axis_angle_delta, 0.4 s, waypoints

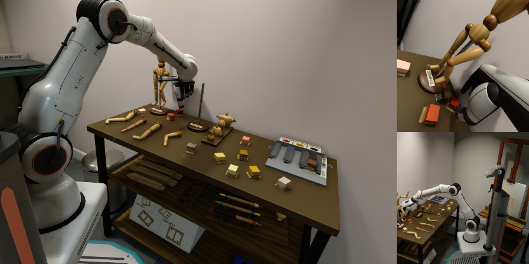R 736 -311 63, 21 -11 -97, 96 18 19, 27, tips 22 32 176, 22 100 178, 9 62 105, -14 58 94, -30 55 85. Base. Camera -404 -333 450, 90 -7 -43, -3 -99 11

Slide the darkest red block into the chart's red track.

position: 0.0 0.0 -2.8; rotation: -0.04 -0.14 0.99 1.1; gripper: 1.9; thumb: 0.0 0.5 0.0; index: 0.0 -0.7 0.0; middle: 0.0 0.0 0.0; ring: 0.0 0.0 0.0; little: 0.0 0.0 0.0
